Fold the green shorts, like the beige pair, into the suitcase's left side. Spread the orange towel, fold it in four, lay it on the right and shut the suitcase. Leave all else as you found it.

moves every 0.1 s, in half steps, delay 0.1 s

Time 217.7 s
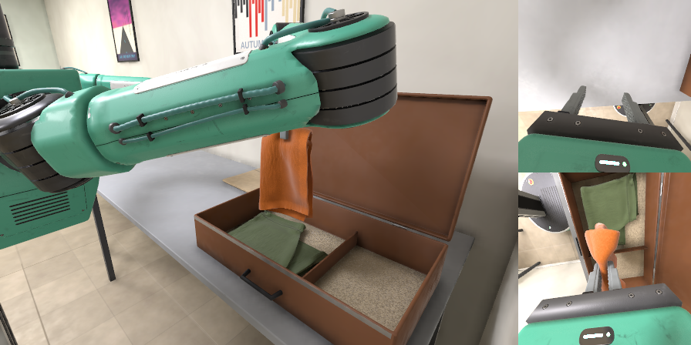C520 R513535418500600500570500572012e517496326 L404567538500600500551500414070e311507529

hold
hold
hold
hold
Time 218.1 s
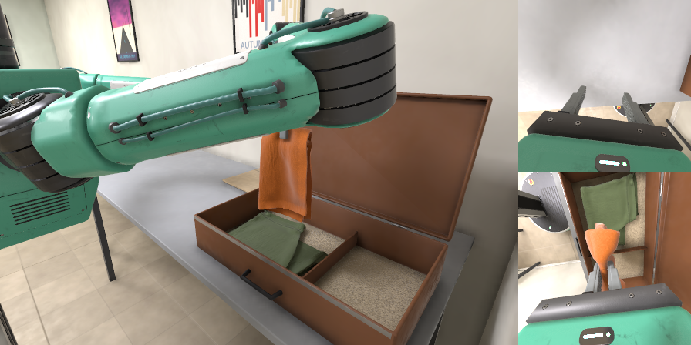C520 R513535418500600500569500572012e517496326 L403567538500600500551500414070e311507529

hold
hold
hold
hold
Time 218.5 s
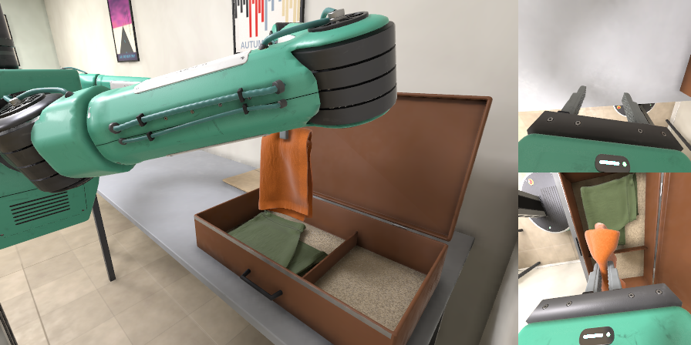C520 R513535418500600500569500572012e517496327 L403567538500600500551500414070e311507529

hold
hold
hold
hold
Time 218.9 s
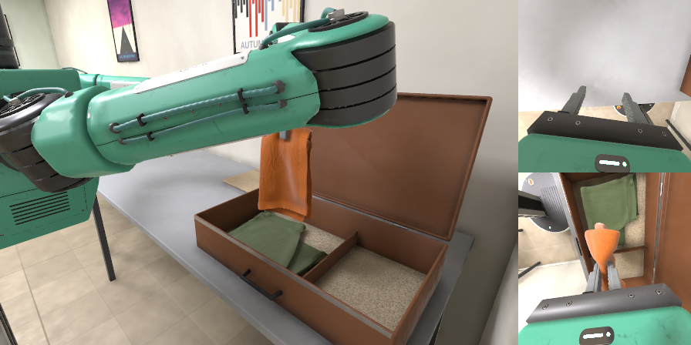C520 R513535418500600500569500572012e517496327 L403567538500600500551500414070e311507529

hold
hold
hold
hold
hold
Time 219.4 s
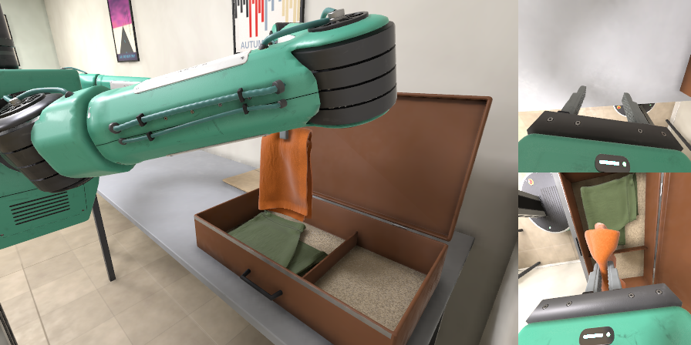C520 R513535418500600500569500572012e517496327 L403567538500600500551500414070e311507529

hold
R509498494
R525498489
R539498482502502498500
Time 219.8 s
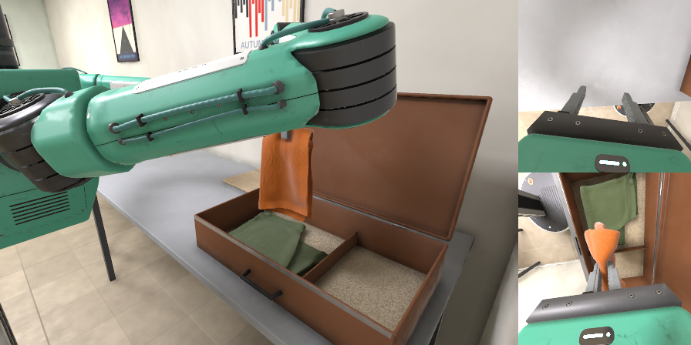C520 R515535417500600500569500572012e517496326 L403567538501600500551500414070e311507529

R550498478
R561500474502502498500
R567500475
R569500476501502496500
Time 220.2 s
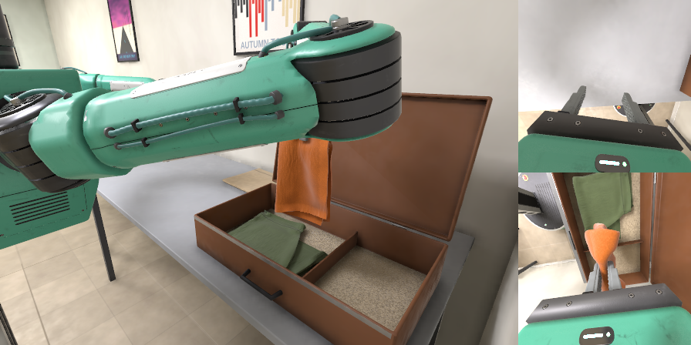C520 R526535413501600502570498572012e517499322 L403567538500600500551500414070e311507529

R566498477503502497500
R563500481503502497500e499500496
R563500481503502497500
R561500482
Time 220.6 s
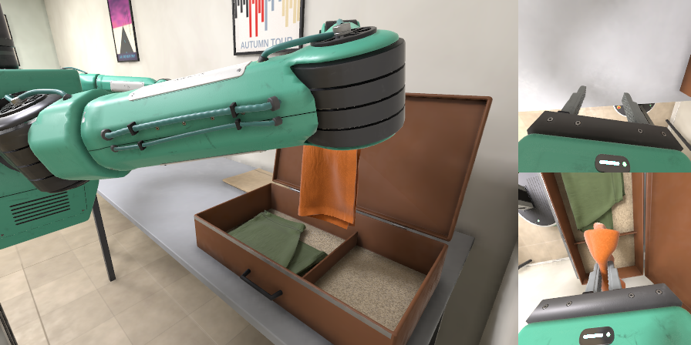C520 R543536408503600503570496571012e517500319 L403567538500600500551500414070e311507529

R563500485503502497500
R562502487
R560504488503502497500
R562508489503502495500
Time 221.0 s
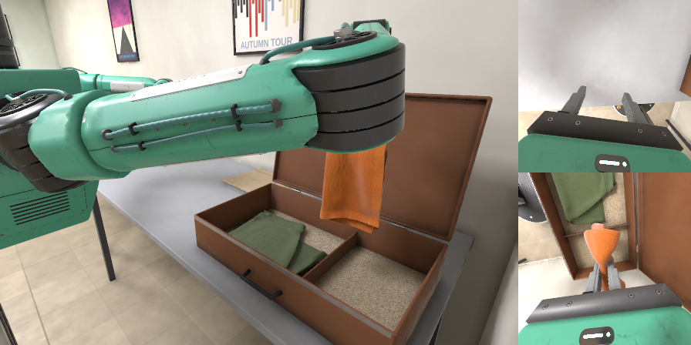C520 R557537405504600505571494571012e517501320 L404567538500600500551500414070e311507529

R564512487503502495500
R564522487505500495500
R566532489505500495500
R558540496505500495500
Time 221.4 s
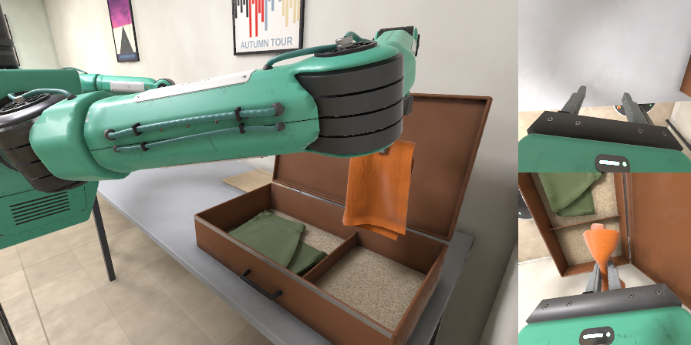C520 R571542403507599508570490570012e518504322 L404567538500600500551500414070e311507529

R551544503506502493500e506512518
R536546512e506510522
R527548518503500495500e507512526
R522554523503500495500
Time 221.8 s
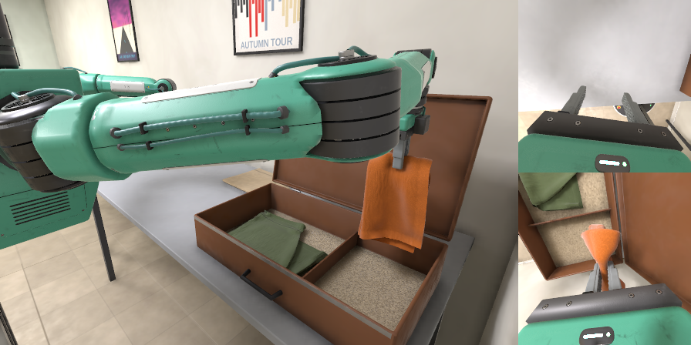C520 R580552405510599510570486570012e519506326 L404567538500600500551500414070e311507529

R520560523
R515564515505500497500
R510562512505500497500
R505556505505500497500
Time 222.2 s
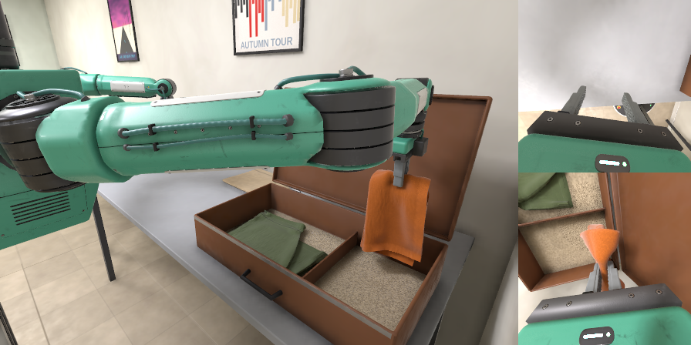C520 R584565409511599512570484570012e520510329 L404567538500600500551500414070e311507529

R500546502503500497500
R498534500
R498524500
R498512500502500498500
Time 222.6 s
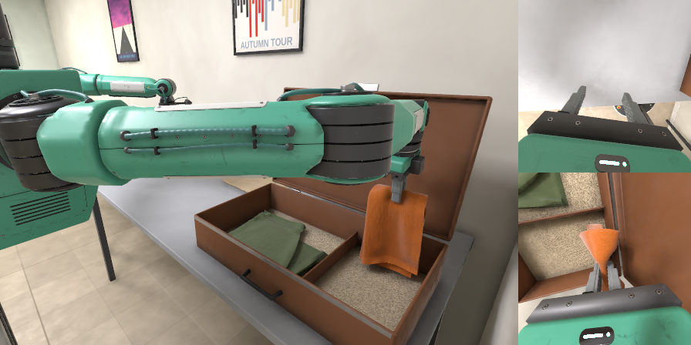C520 R585575410513598513570482569012e521515329 L404567538500600500551500414070e311507529

hold
hold
hold
hold
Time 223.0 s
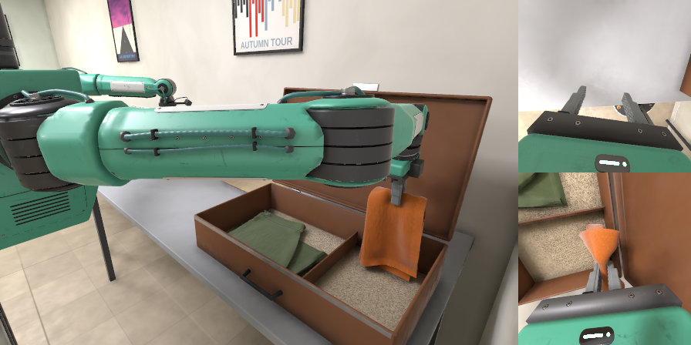C520 R585576410513598513570481569012e520515329 L404567538500600500551500414070e311507529

hold
hold
hold
hold
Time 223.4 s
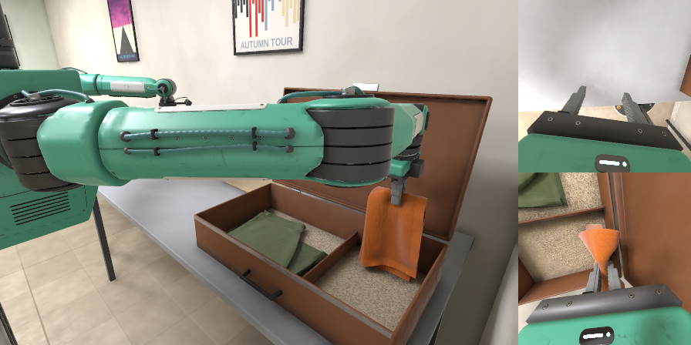C520 R585576410513598513570481569012e520515329 L404567538500600500551500414070e311507529

hold
hold
hold
hold
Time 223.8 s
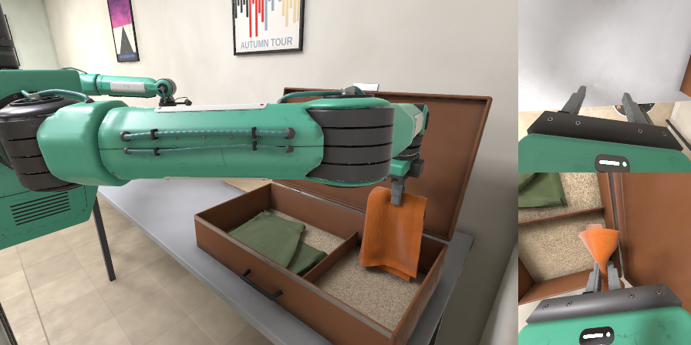C520 R585576410513598513570481569012e520515329 L404567538500600500551500414070e311507529

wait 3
R500496502
R505498507503500497500
R512500513
R517502518
R516506520503500497500
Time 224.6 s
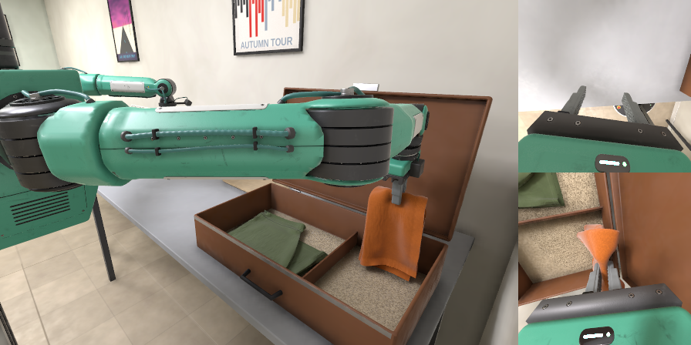C520 R586576411514598514569480569012e521515331 L403567538500600500551500414070e311507529

R510520512
R502530500503500497500
R493522492503500497500
R486508487505502497500
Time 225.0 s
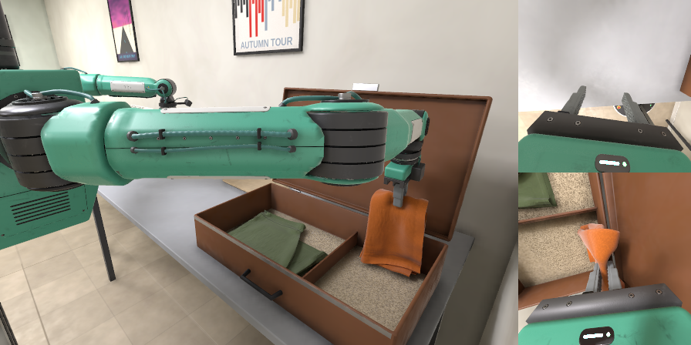C520 R589580414515598515569479569012e521517334 L404567538500600500551500414070e311507529

R474502476
R466500468502500498500e494494460
R465498464
R466498466503500497500
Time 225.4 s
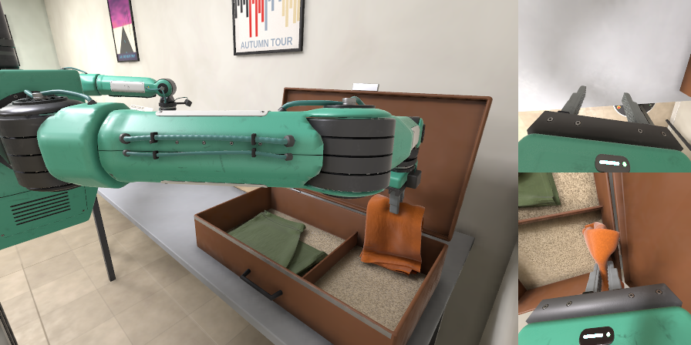C520 R583582409517597517569476569012e519517323 L404567538500600500551500414070e311507529

R468502469
R469502471
R469502471
R469502471502500498500
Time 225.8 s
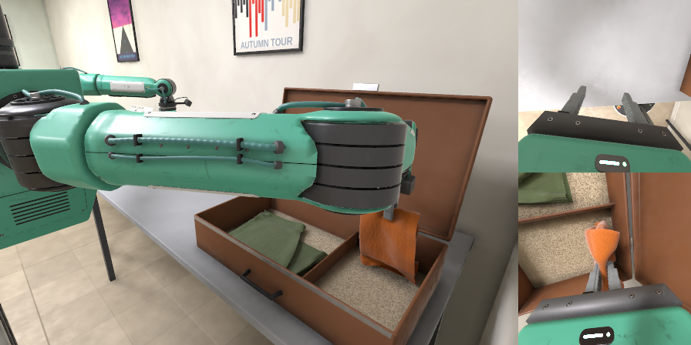C520 R577583402518597518568475568012e517517314 L404567538500600500551500414070e311507529

R469504471
R469504471
R471508471
R471512471
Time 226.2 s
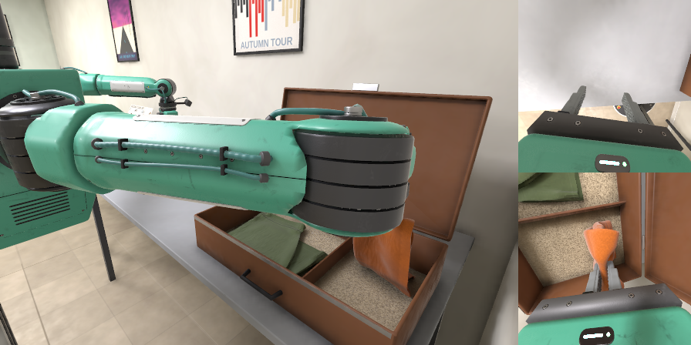C520 R571584396519597518568474568012e514518305 L404567538500600500551500414070e311507529

R471516471
R473516474
R472516476
R472518476
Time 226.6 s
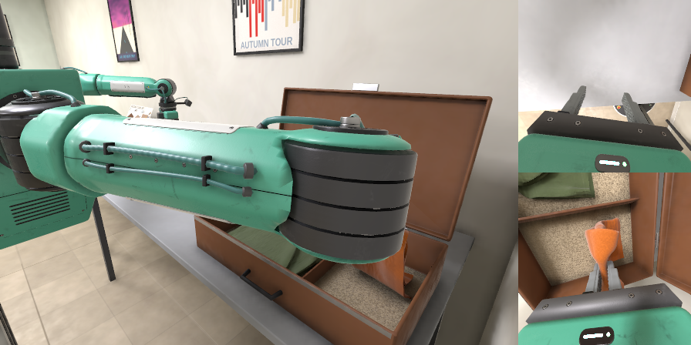C520 R566588391519597518568474568012e512519300 L404567538500600500551500414070e311507529

R474522476
R476522477500500500500
R476524477
R476526477500500502500
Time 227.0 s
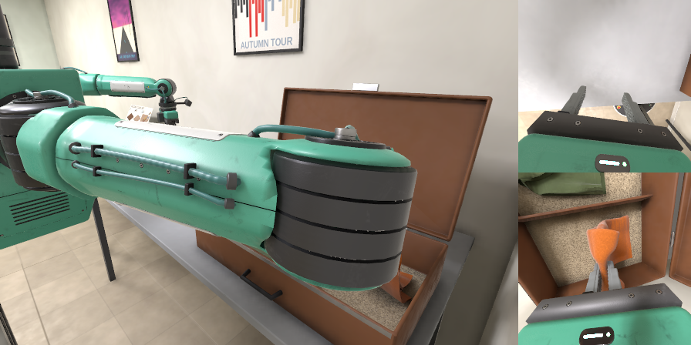C520 R561592386518597518568474568012e509520295 L404567538500600500551500414070e311507529

R476528479
R479528481
R480530479498500500500
R481530482498500502500
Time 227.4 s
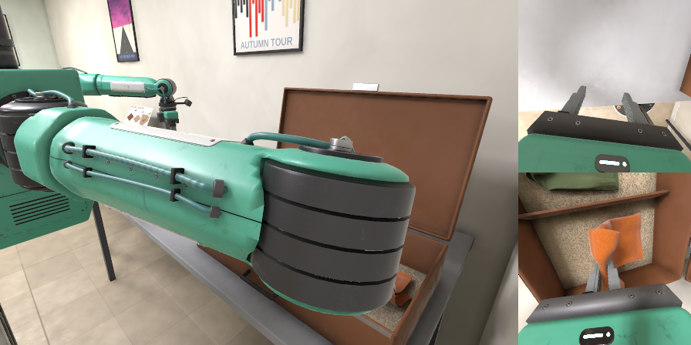C520 R556600381517597517569475569012e506522291 L404567538500600500551500414070e311507529

R483532484
R483534484497500503500
R483534484497500503500
R483534486497500503500
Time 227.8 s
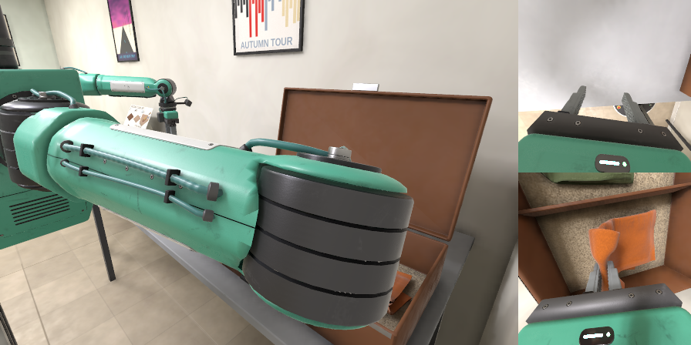C520 R553607378515598515569478569012e506523290 L404567538500600500551500414070e311507529

R483534486495500503500e508498510
R484534486495500505500
R486530487495500505500
R488526487495500505500
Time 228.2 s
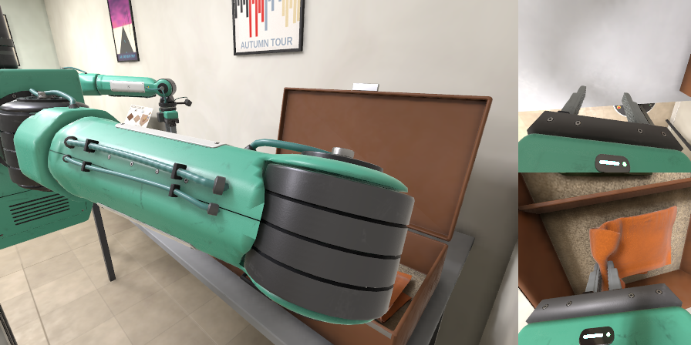C520 R550615375512599512569483570012e507523292 L404567538500600500551500414070e311507529

R490518492
R491512494498502502500
R495504497498502502500
hold
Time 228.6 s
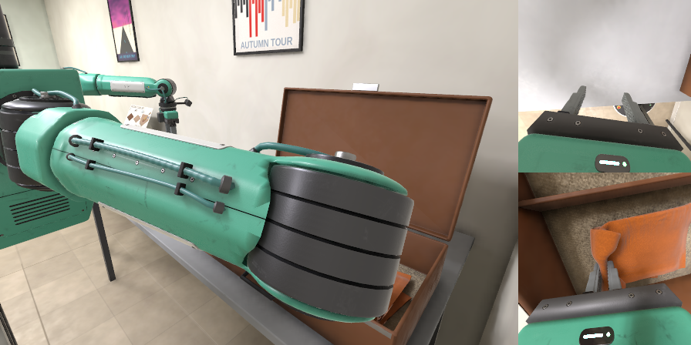C520 R548619373511599511570485570012e507523292 L404567538500600500551500414070e311507529

R498498500
hold
hold
R498490500498500502500
R500482500497500503500
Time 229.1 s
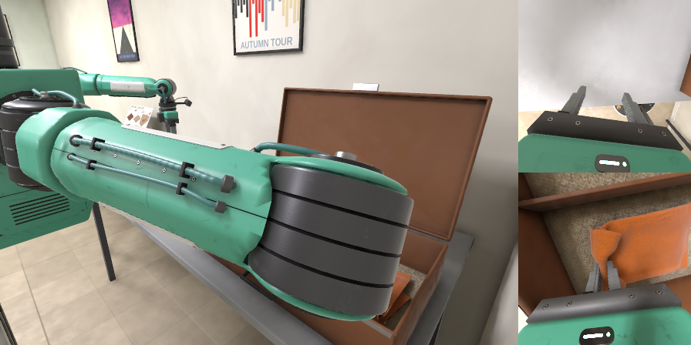C520 R548619373510599510570486570012e507523293 L404567538500600500551500414070e311507529

R502472502497500503500
R502464502497500503500
R502458502495500505500
R501454504495500505500
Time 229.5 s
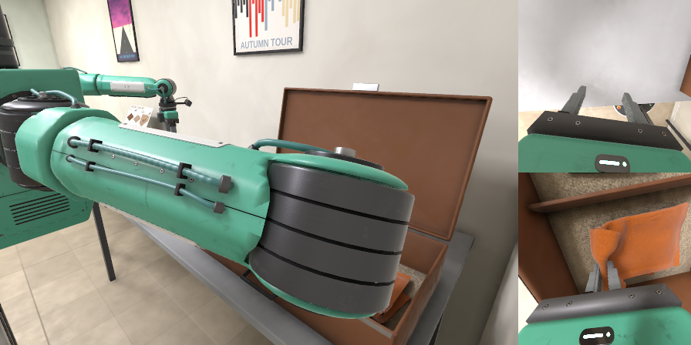C520 R549612374507599508570490570012e507522292 L404567538500600500551500414070e311507529

R501454504495500505500
R500454502495500505500
R502452500493500505500
R500452500492500507500
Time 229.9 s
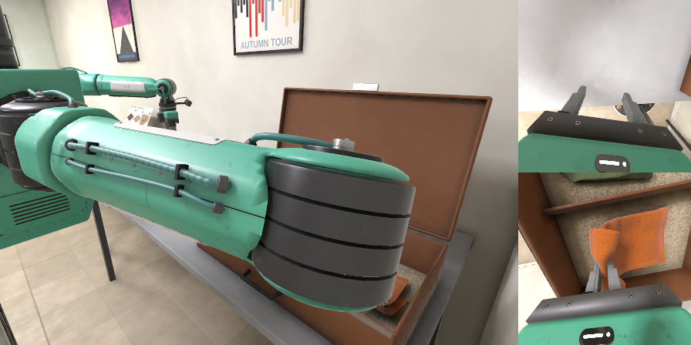C520 R549604375505600505571493571012e507521293 L404567538500600500551500414070e311507529

R500452502492500507500
R500452502494500507500
R498454500494500507500
R498452500492500507500
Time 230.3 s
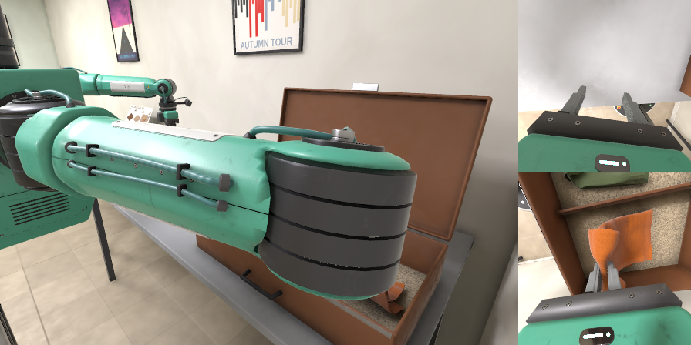C520 R550593375499600500571500571012e508520294 L404567538500600500551500414070e311507529

R496452499492500507500
R496452499492500507500
R497446497495502505500
R495444495493500505500
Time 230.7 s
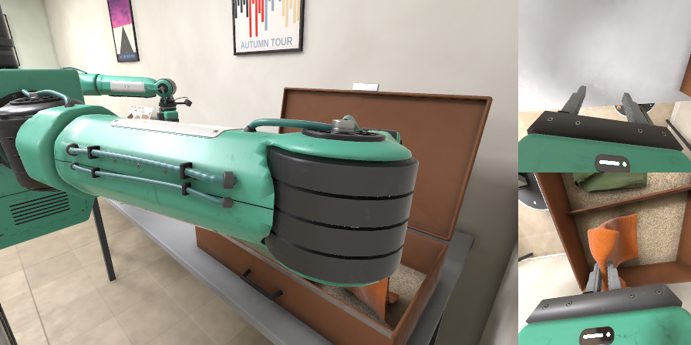C520 R550583375495600496571506570012e509518295 L404567538500600500551500414070e311507529

R491442492492500507500e504484509
R490442492492500507500e504484509
R490450492494500507500e504488509
R488462489494500507500e503490507
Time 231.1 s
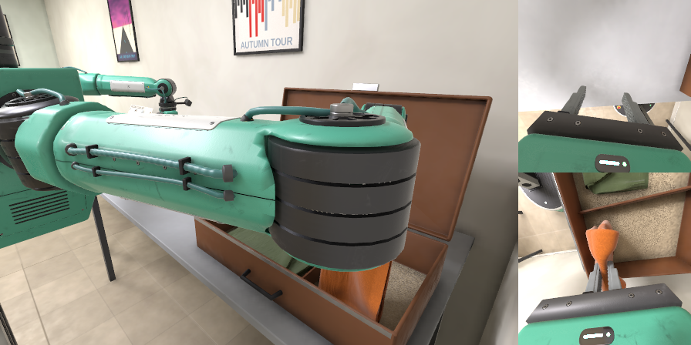C520 R548571373491599491570512570012e509515296 L403567538500600500551500414070e311507529

R481482482492500507500e500496500
R474500476492500509500
R472516476492500509500
R478524479495500505500
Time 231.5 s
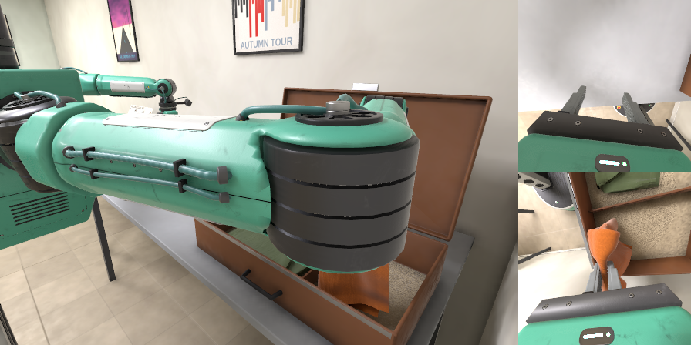C520 R544571369486598487569519569012e508516294 L404567538500600500551500414070e311507529

R484528486
R491528492498500502500
R495524495
R496520499
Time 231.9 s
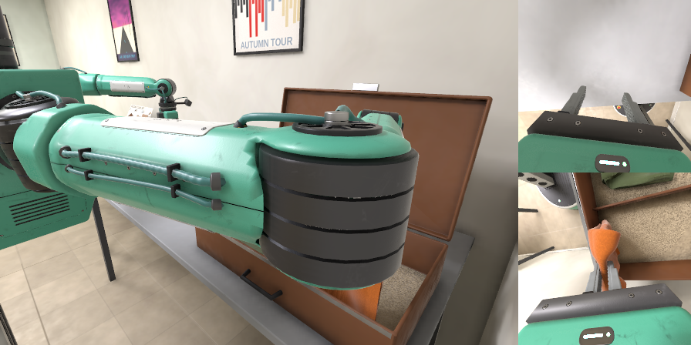C520 R542577367485598485569521569012e507517293 L404567538500600500551500414070e311507529

R498510500
hold
hold
hold
